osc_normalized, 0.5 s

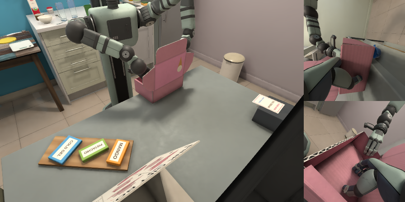R 519 24 835, 6 2 -100, -18 98 0, 47, tips 13 11 104, 17 71 105, 3 70 105, -10 71 103. L 491 164 854, 55 -11 -83, -9 98 -19, 5, tips 16 -33 103, 17 -51 104, 4 -51 106, -10 -52 102. Base. Camera 1152 -326 1379, -68 35 -65, 48 88 -3

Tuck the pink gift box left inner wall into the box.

[-0.004, 0.000, 0.003, 0.000, 0.000, 0.000, -0.21, 0.000, 0.000, 0.000, 0.000, 0.000, 0.000, 0.000, 0.000, 0.000, 0.000, 0.000, 0.000, -0.008, 0.009, -0.116, -0.006, 0.002, -0.005, 1.00, 0.001, 0.022, 0.014, 0.002, -0.007, 0.002, 0.005, 0.019, -0.009, 0.000, 0.000, 0.000, 0.000, 0.000, 0.000]
